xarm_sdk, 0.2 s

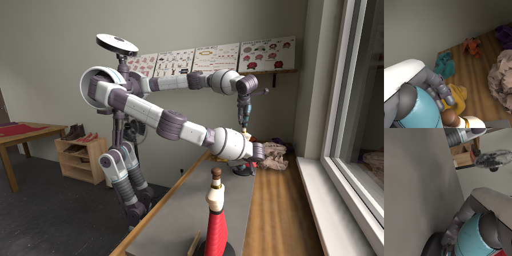R 764 -91 853, 22 63 -74, -94 34 1, 0, tips 19 49 151, 26 65 154, 9 55 85. L 795 -56 1139, 0 0 -100, 10 -100 0, 40, tips 22 -28 153, 34 -88 154, 9 -88 154. Base. Camera 639 -1113 1378, -14 96 -25, 99 14 -4
right.set_servo_cartesian([763.6, -90.9, 853.1, 179.2, 42.3, -110.7])
right.set_gripper_position(0)
right.move_thumb(19.4, 48.5, 151.5)
right.move_index(26.2, 64.6, 154.2)
right.move_middle(8.9, 54.7, 84.9)
left.set_servo_cartesian([795.4, -56.0, 1138.7, 179.9, -0.2, 5.7])
left.set_gripper_position(285)
left.move_thumb(21.7, -27.7, 153.1)
left.move_index(34.0, -87.6, 154.1)
left.move_middle(8.6, -88.4, 154.3)
base.move(0.0, 0.0, 0.0)

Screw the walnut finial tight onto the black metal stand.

right.set_servo_cartesian([763.1, -91.6, 843.1, 179.3, 41.7, -110.6])
right.move_thumb(20.5, 50.8, 151.1)
right.move_index(27.2, 64.5, 154.5)
right.move_middle(8.9, 54.7, 84.4)
left.set_servo_cartesian([797.4, -56.6, 1136.8, 180.0, -0.1, 5.7])
left.set_gripper_position(225)
left.move_thumb(21.6, -33.7, 153.1)
left.move_index(34.0, -84.6, 154.1)
left.move_middle(8.6, -83.4, 154.3)
base.move(0.0, 0.1, 0.0)
